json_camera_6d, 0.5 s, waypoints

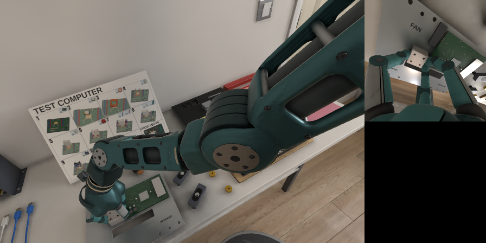R -178 262 508, 13 74 66, 89 -38 24, 20, tips 0 -43 151, 5 3 151, -5 3 153. Base. Camera 559, -13 -73 -67
{"arm": {"position": [-0.178, 0.262, 0.508], "rotation": [-0.430, -0.561, 0.707, 0.893, -0.381, 0.241], "gripper": 0.020, "thumb": [0.000, -0.043, 0.151], "index": [0.005, 0.003, 0.151], "middle": [-0.005, 0.003, 0.153]}, "base": [0.000, 0.000, 0.000]}

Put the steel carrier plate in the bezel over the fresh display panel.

{"arm": {"position": [-0.121, 0.202, 0.506], "rotation": [-0.430, -0.563, 0.706, 0.893, -0.383, 0.238], "gripper": 0.041, "thumb": [0.000, -0.003, 0.134], "index": [-0.034, -0.020, 0.106], "middle": [0.037, -0.022, 0.103]}, "base": [0.000, 0.000, 0.000]}
